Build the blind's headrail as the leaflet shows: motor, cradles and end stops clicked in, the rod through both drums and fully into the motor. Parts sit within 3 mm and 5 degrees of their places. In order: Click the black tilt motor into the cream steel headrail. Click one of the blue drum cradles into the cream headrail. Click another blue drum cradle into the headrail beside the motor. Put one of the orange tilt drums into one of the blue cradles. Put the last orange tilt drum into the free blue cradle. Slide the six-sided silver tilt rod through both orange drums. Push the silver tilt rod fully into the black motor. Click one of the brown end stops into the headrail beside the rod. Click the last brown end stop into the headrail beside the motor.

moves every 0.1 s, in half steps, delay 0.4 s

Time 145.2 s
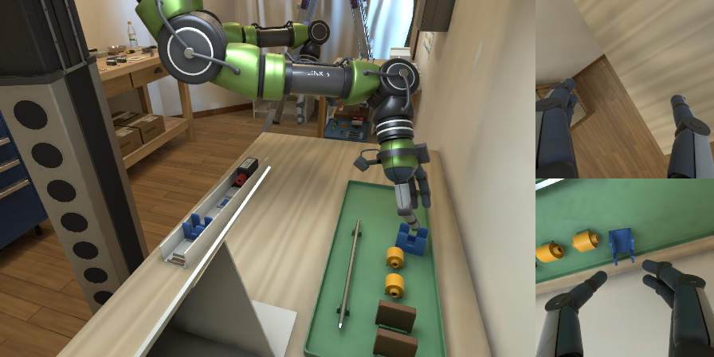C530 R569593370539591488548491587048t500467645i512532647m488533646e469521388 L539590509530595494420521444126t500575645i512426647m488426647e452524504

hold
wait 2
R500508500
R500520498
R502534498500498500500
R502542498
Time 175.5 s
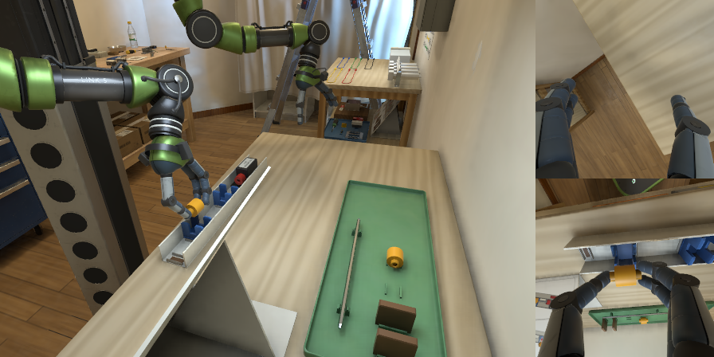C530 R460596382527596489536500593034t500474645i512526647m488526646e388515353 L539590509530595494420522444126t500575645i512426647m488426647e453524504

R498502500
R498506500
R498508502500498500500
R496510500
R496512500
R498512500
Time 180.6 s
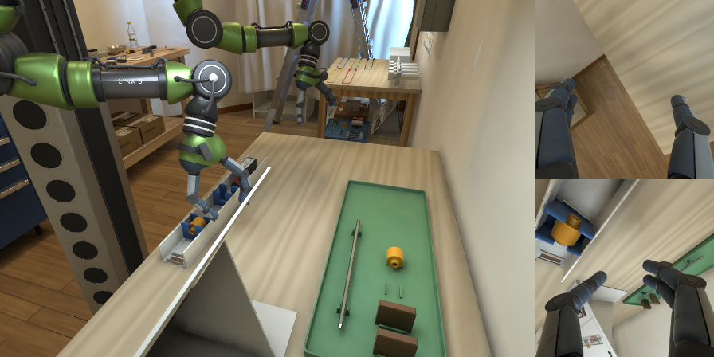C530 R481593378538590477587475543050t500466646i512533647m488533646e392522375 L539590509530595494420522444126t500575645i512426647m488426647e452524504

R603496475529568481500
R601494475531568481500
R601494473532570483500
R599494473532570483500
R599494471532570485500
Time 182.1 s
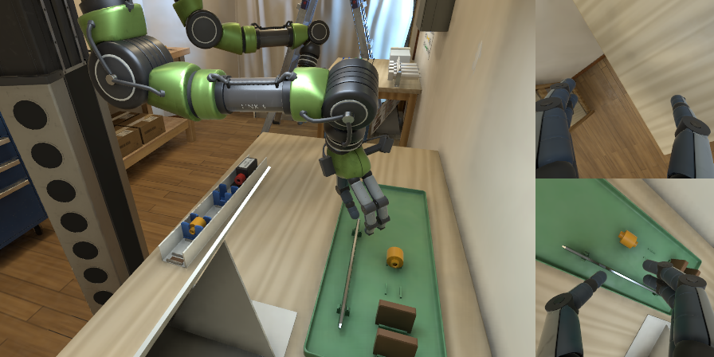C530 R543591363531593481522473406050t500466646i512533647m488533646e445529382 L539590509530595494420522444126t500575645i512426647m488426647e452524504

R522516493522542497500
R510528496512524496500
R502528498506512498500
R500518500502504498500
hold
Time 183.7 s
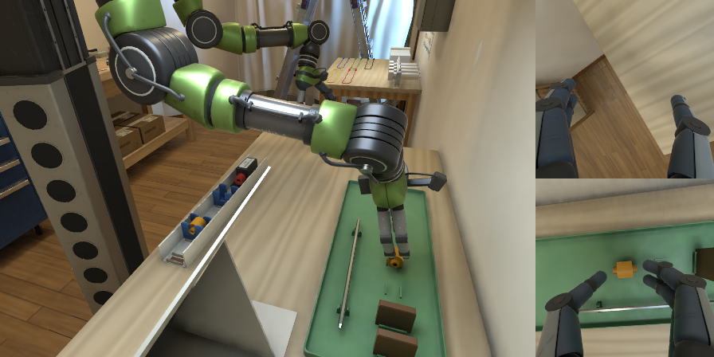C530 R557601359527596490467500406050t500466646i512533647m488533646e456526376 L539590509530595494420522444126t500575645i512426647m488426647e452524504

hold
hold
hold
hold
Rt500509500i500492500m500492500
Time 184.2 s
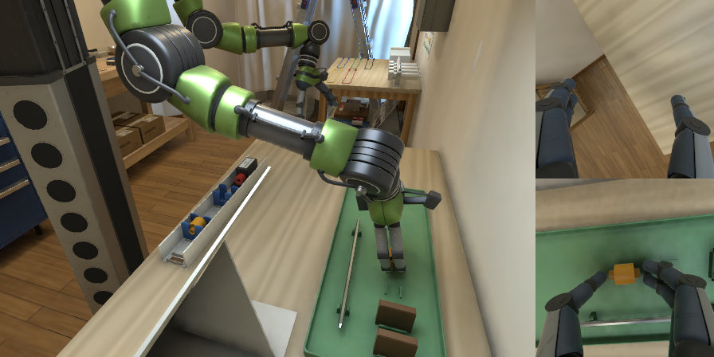C530 R557609360527596490467500406050t500466646i512533647m488533646e459525375 L539590509530595494420522444126t500575645i512426647m488426647e452524504

Rt500512500i500488500m500488500
R498500500t500513500i500488500m500488500
Rt500502499i500499500m500496500
Rt500504498i500498499m500499499
Rt500508497i500495498m500497498
Rt500510497i500493498m500495498
hold
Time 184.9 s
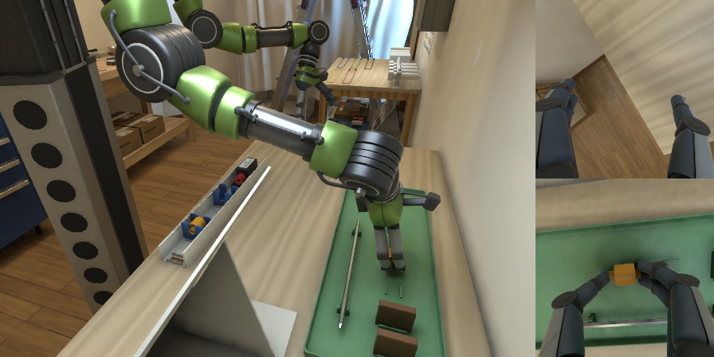C530 R557609360528596490467500406035t500473647i512526647m488525647e459525375 L539590509530595494420522444126t500575645i512426647m488426647e452524504

Ri500492498m500493499
hold
hold
hold
R498496502
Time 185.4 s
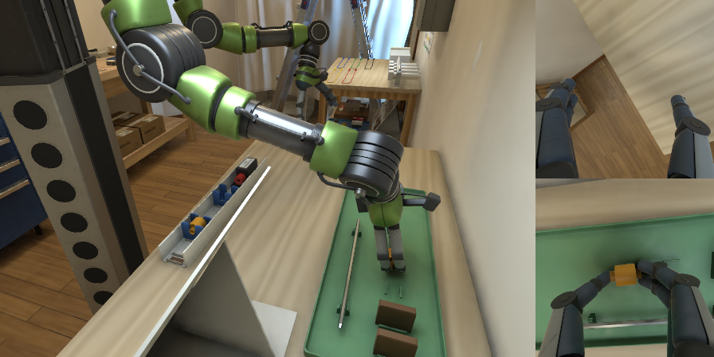C530 R557610360527596490467500406034t500475645i512526647m488526646e460525375 L539590509530595494420522444126t500575645i512426647m488426647e452524504

R498486502
R498472502
R494460506498502498500
R484456512496504498500
R463456531494508498500
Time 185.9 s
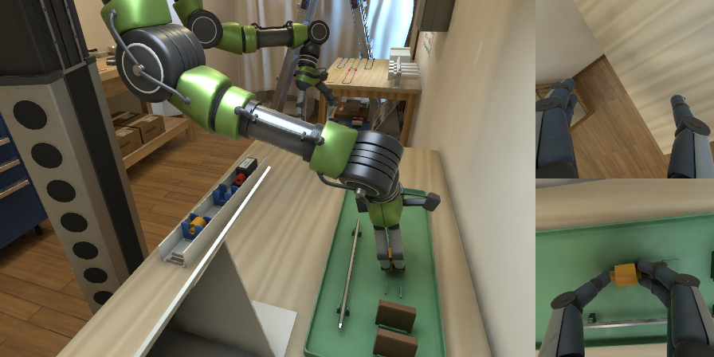C530 R557609360527596490467500406034t500475645i512526647m488526647e459525375 L539590509530595494420522444126t500575645i512426647m488426647e452524504

R440460552494512500500
R414466578492512500500
R393470593490512500500
R379476603488510498500
R371478604488510498500
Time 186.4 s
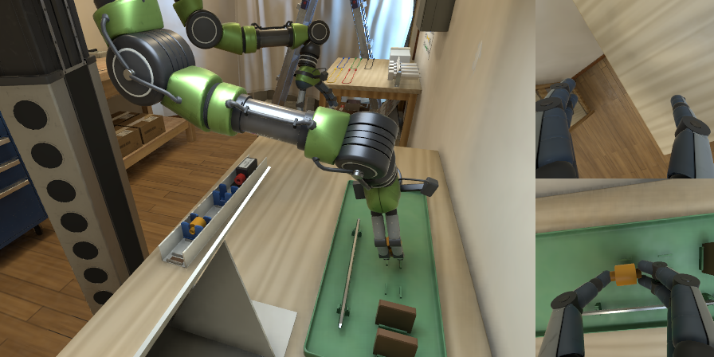C530 R555603361528595488465498406034t500475645i512526647m488526647e453527378 L539590509530595494420522444126t500575645i512426647m488426647e452524504

R367480600492508498500
R365482596494504498500
R361482588498502498500
R360484584504500498500
R356484578508498500500
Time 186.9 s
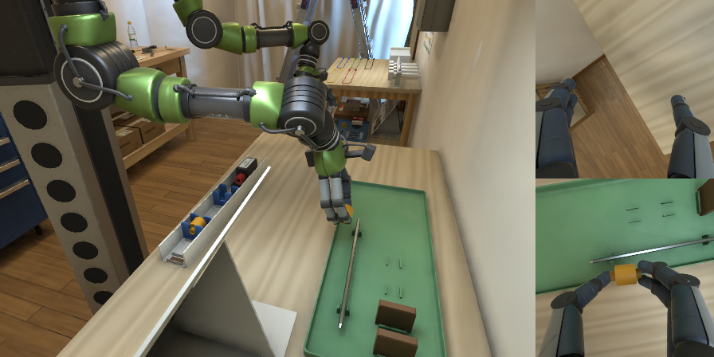C530 R533597380527594478457491410034t500475645i512526647m488526647e426531387 L539590509530595494420521444126t500575645i512426647m488426647e452524504

R352484572512494500500
R350486566514492502500
R352490562516490504500
R371502550514488504500
R397514539512488502500
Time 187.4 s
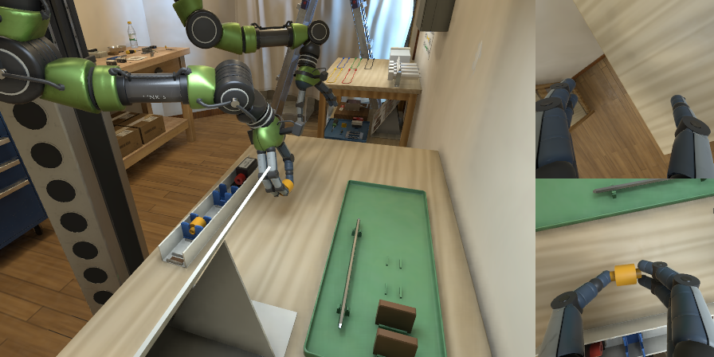C530 R504593399528593477455491411034t500475645i512526647m488526647e397525380 L539590509530595494420521444126t500575645i512426647m488426647e452524504

R435528524
R468534511
R488528506
hold
hold
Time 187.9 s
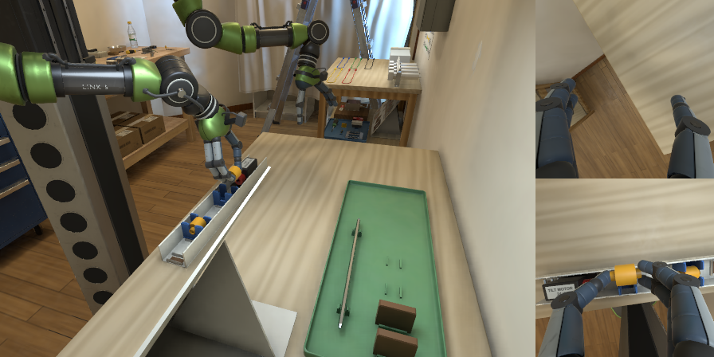C530 R476592411527595487462499408034t500475645i512526647m488526647e384514358 L539590509530595494420521444126t500575645i512426647m488426647e452524504

hold
hold
hold
R498502500
R498504502496502500500
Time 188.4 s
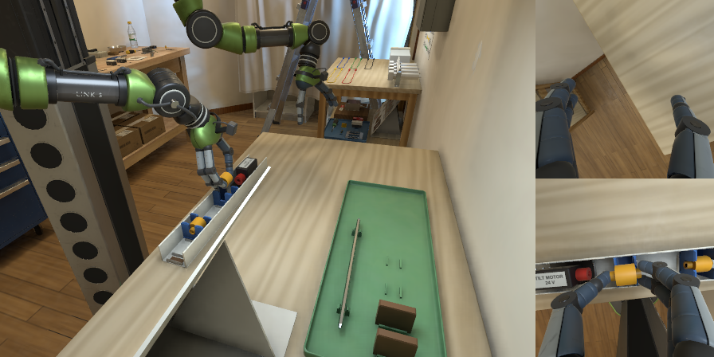C530 R472597413527596489463500407034t500475645i512526647m488526647e385514354 L539590509530595494420521444126t500575645i512426647m488426647e452524504

R498506502494502502500
R496506502494502502500
R496508502496502502500
R496512500
R498512500
R498512500
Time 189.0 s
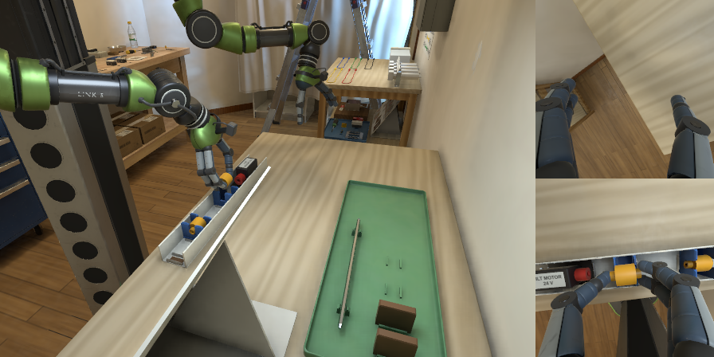C530 R472597413527596488463499407034t500475645i512526647m488526647e387514353 L539590509530595494420521444126t500575645i512426647m488426647e452524504

R498512500
R498514500
R498514500
R498512502
R498512500
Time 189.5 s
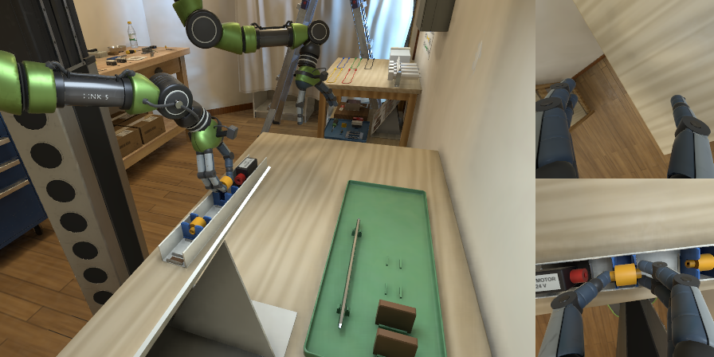C530 R472600413526596486462497408034t500475645i512526647m488526647e389515353 L539590509530595494420522444126t500575645i512426647m488426647e452524504

R498512500
R498514500
R498514502
R498514502t500507499m500492498
R498514502
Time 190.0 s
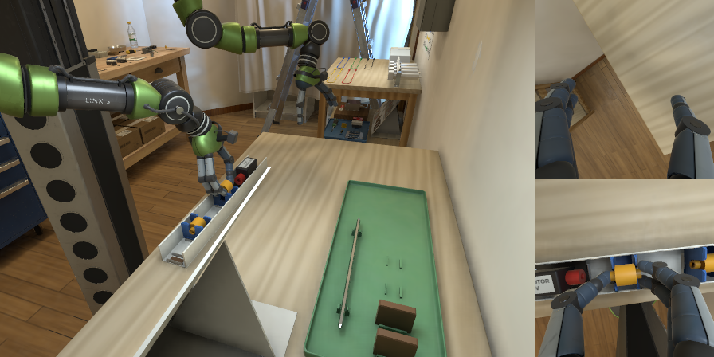C530 R472603413526596486462496407034t500475645i512526647m488526647e389516353 L539590509530595494420522444126t500575645i512426647m488426647e452524504

R498514500
R498512500
R498510500
hold
hold
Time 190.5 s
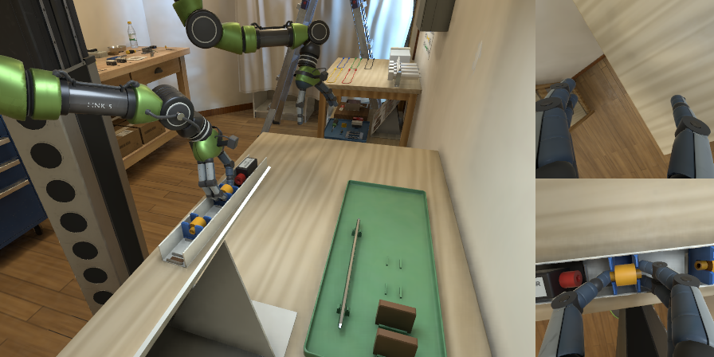C530 R472606413526596486462496408034t500475645i512526647m488526647e390516354 L539590509530595494420522444126t500575645i512426647m488426647e452524504

hold
Rt500506498i500494498m500495498
Rt500502500i500498500m500498500
Rt500499500i500501500m500501500
Rt500498500i500502500m500502500
Rt500497500i500503500m500503500
Rt500496500i500504500m500504500
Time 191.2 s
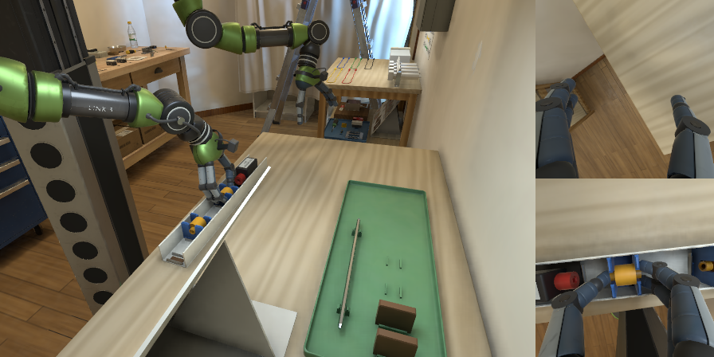C530 R472607413526596486462497407034t500474646i512526647m488526646e391517354 L539590509530595494420522444126t500575645i512426647m488426647e452524504

Rt500493500i500506500m500507500
Rt500495500i500504500m500505500
R498500500i500502500
hold
R498498500
R498488500
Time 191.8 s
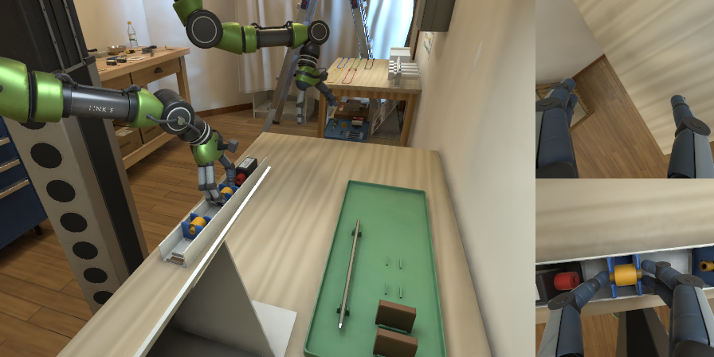C530 R472608413526596486462497408045t500469646i512531647m488531646e391517354 L539590509530595494420521444126t500575645i512426647m488426647e452524504

R498476500
R498462500
R498452500m500499500
R498450500
R500452500
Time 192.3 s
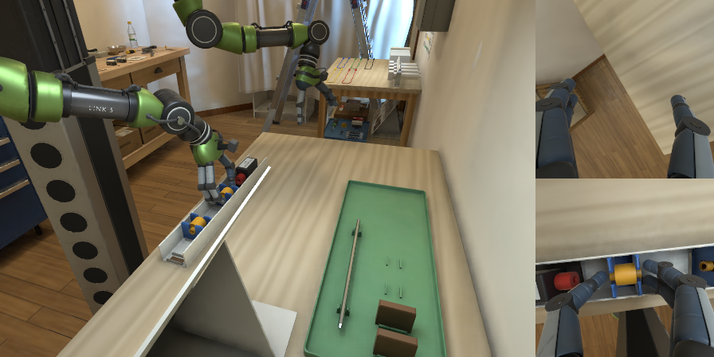C530 R472607413526596486462497408050t500466646i512533647m488533646e391517354 L539590509530595494420522444126t500575645i512426647m488426647e452524504

R500468500
R498482500
hold
hold
hold
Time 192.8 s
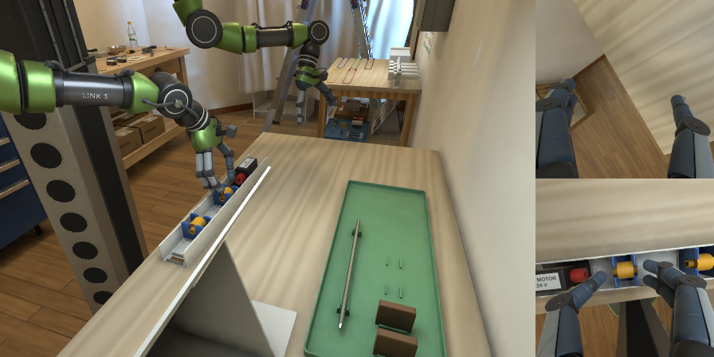C530 R472598413526596486462497407050t500466646i512533647m488533646e388515353 L539590509530595494420522444126t500575645i512426647m488426647e452524504

Rm500501500
Rt500494502i500506502m500506502
Rt500480503i500519503m500519503
Rt500469502i500530502m500532502
Rt500470499i500529499m500532499
Rt500477496i500523496m500523496
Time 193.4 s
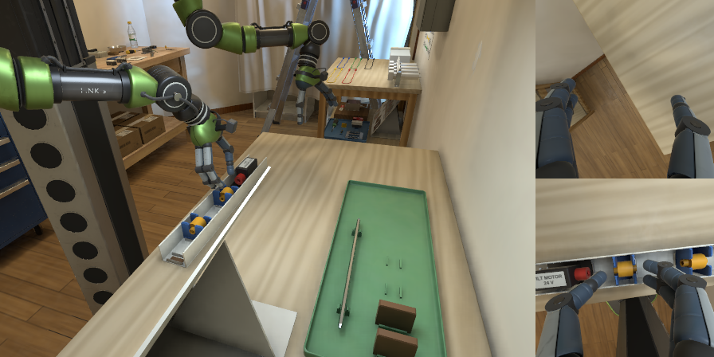C530 R472596413526596486462497408050t500466646i512533647m488533647e388514352 L539590509530595494420522444126t500575645i512426647m488426647e452524504

Ri500513497m500511497
Rt500494498
hold
R500498500498500500500t500504500i500496500m500496500
R512492498496496500500t500513500i500488500m500488500
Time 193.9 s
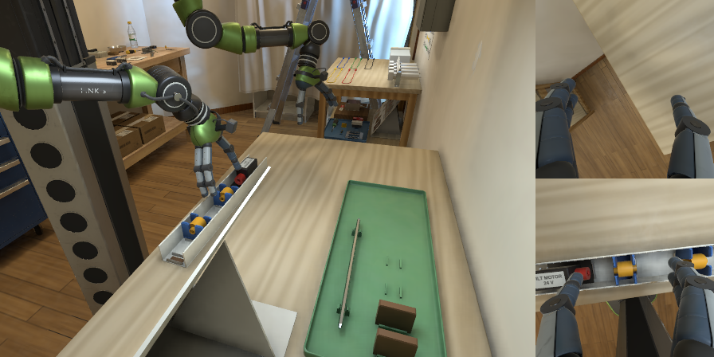C530 R472596413526596486462497408125t500428646i512570648m488571647e388514352 L539590509530595494420522444126t500575645i512426647m488426647e452524504

R526486495494492500500i500489500m500489500
R548480489490486500500t500511499i500490499m500490499
R564476484486480500500t500511500i500490500m500489500
R581476480482472499500t500512500i500489500m500489500
R589480477482466501500t500513500i500488500m500488500
R593488471482460505500t500512497i500489499m500489498
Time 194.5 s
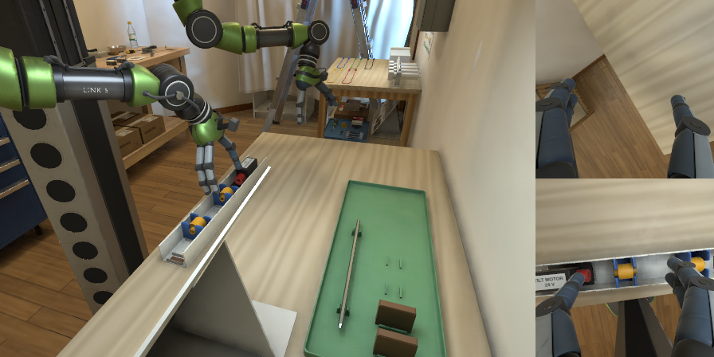C530 R474595413526595485464495407111t500436646i512563647m488563647e388515354 L539590509530595494420522444126t500575645i512426647m488426647e452524504

R593492469484456508500t500512491i500489494m500489493
R591496467484454508500t500514485i500488488m500488487
R589500467486454508500t500512487i500488485m500488486
R587502464488454508500t500511493i500489490m500489491
R585502464488454510500t500510497i500489495m500489496
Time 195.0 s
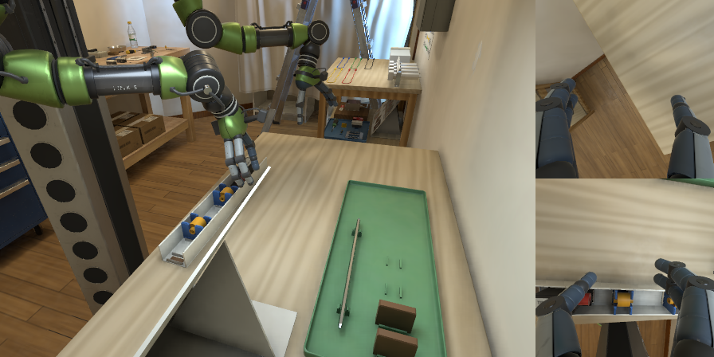C530 R490591408529593479483484403076t500454645i512547647m488546646e392522372 L539590509530595494420521444126t500575645i512426647m488426647e452524504

R583502464488452510500t500512499i500490499m500490499
R583502464488452510500t500506499i500488499m500489499
R581502464490452510500t500505500i500495500m500495500
R579502464490452508500t500503500i500495500m500495500
R575502466492452508500t500502499i500499499m500499499
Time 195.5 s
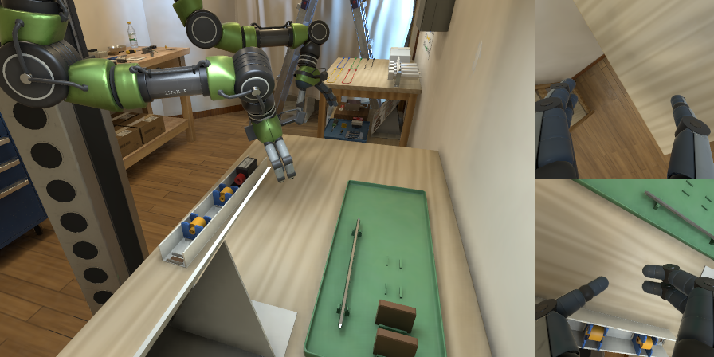C530 R509591401531593480517474405038t500473630i512528631m488528631e410529383 L539590509530595494420522444126t500575645i512426647m488426647e452524504

R573502466492452510500t500502500i500498500m500498500
R571502468492452510500t500502499i500498499m500499499
R567502468492452512500t500499500i500500501m500500501
R561502472494454514500t500501500i500499500m500499500
R555504474494454516500t500500501
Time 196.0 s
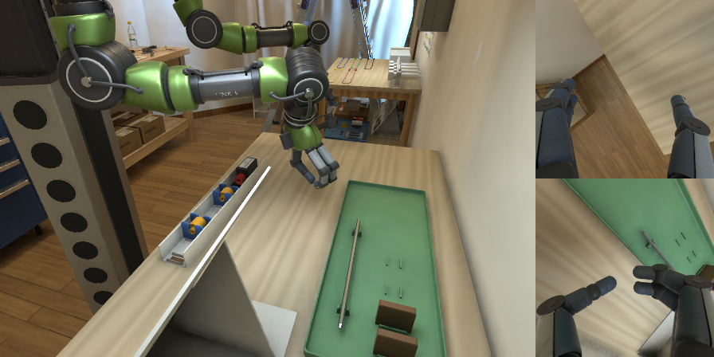C530 R527592394532594484551469420020t500481629i512518631m488518631e432531386 L539590509530595494420522444126t500575645i512426647m488426647e452524504

R547506477496454516500
R539506481495456518500
R524510485497462518500
R514514490498472516500
R506520494498482510500
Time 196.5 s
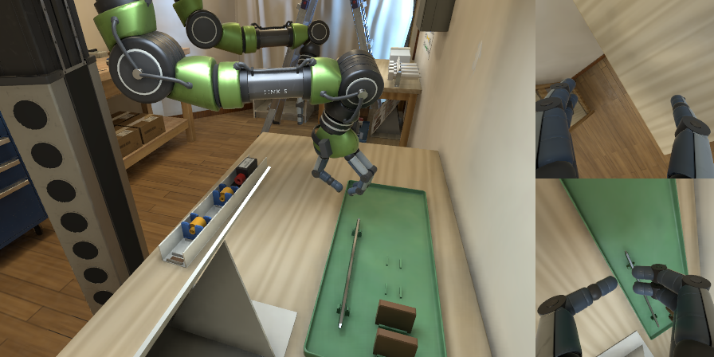C530 R541593388528596490578471444017t500482629i512517631m488517630e453527386 L539590509530595494420522444126t500575645i512426647m488426647e452524504

R502522498
R498518500
hold
hold
hold
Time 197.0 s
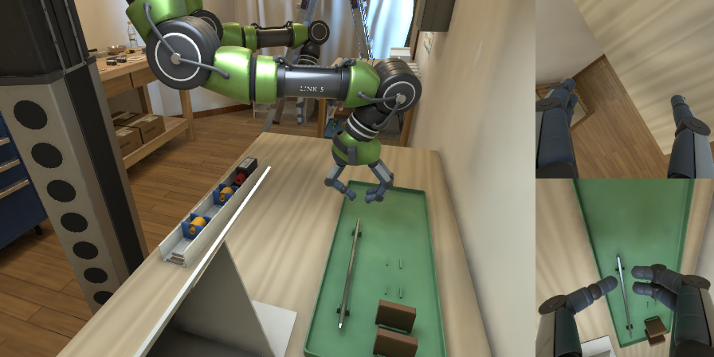C530 R547596385519598494592480466017t500482630i512517630m488516630e467522385 L539590509530595494420522444126t500575645i512426647m488426647e452524504

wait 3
R498510500
R498524500
R500540500
R500550498
R498550498
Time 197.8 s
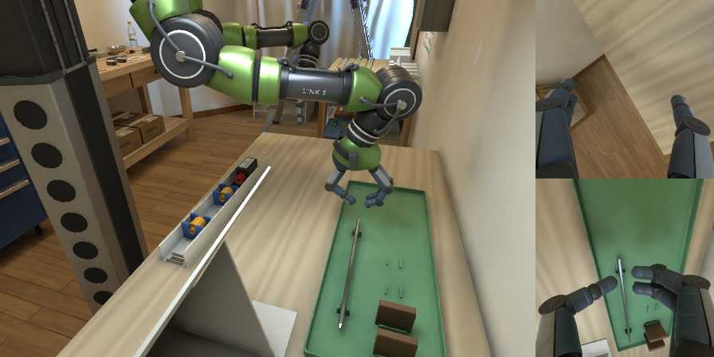C530 R547599385518598494593481468017t500482630i512517630m488516630e468522385 L539590509530595494420521444126t500575645i512426647m488426647e452524504

R498546500
R498536500
R496526500
R498514500
hold
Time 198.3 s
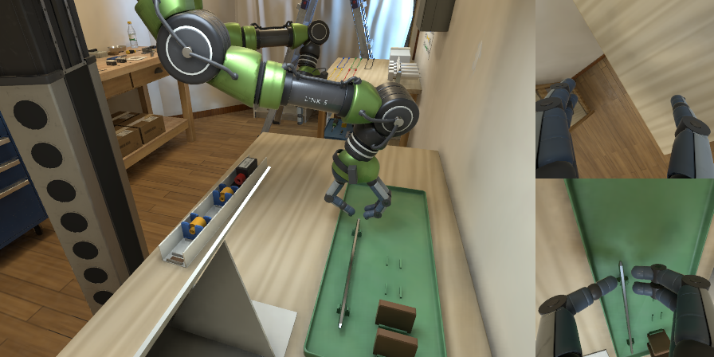C530 R547607385518598493593481467017t500482630i512517630m488516630e471520385 L539590509530595494420522444126t500575645i512426647m488426647e452524504

hold
hold
hold
Rt500505500i500495500m500495500
hold
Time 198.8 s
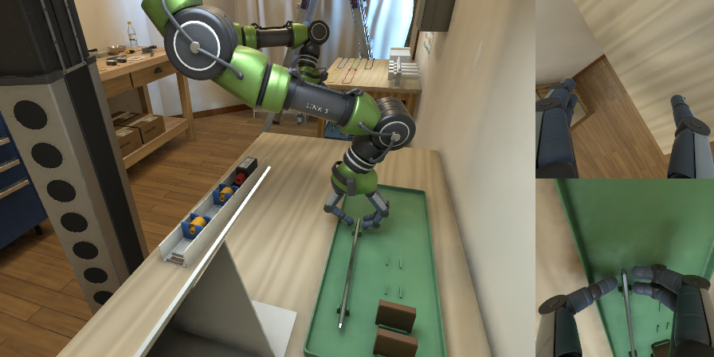C530 R547613385518598493593481467017t500482630i512517630m488516630e474519385 L539590509530595494420522444126t500575645i512426647m488426647e452524504

Rt500505500i500495500m500495500
Rt500505500i500495500m500495500
Rt500505500i500495500m500495500
Rt500505500i500495500m500495500
Rt500504497i500498498m500498498
Rt500511491i500492494m500492494
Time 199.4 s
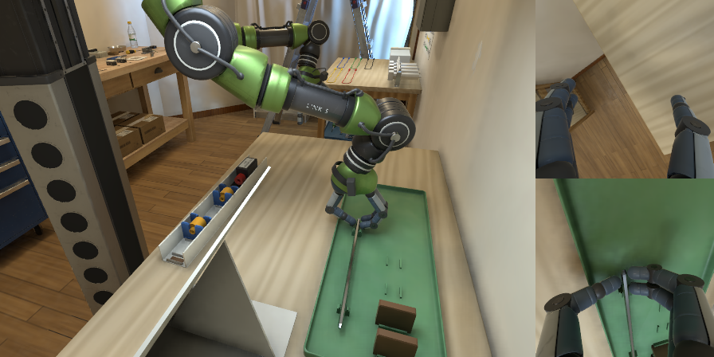C530 R547613385518598494593481467007t500488630i512512630m488511630e474519385 L539590509530595494420521444126t500575645i512426647m488426647e452524504

Rt500517485i500487491m500487491
Rt500518485i500485490m500485490
Rt500512492i500487492m500487492
Ri500486492m500486492
Rt500513492
Rt500514491i500486491m500486491
